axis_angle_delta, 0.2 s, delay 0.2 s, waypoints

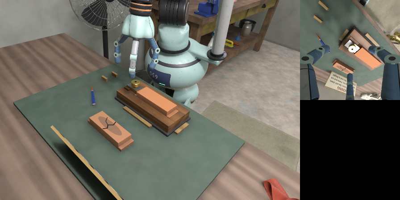R 379 158 134, 14 5 -99, -12 99 3, 106, tips 0 -64 146, 52 30 147, -51 30 147. Base. Camera 821 562 468, -63 -48 -61, -65 76 7

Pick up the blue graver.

position: 1.8 -2.0 -0.2; rotation: 0.03 -0.77 0.63 16.8; gripper: 7.6; thumb: 0.0 1.3 0.0; index: -1.6 -1.0 -0.4; middle: 1.6 -1.0 -0.4
base: 0.0 0.0 0.0
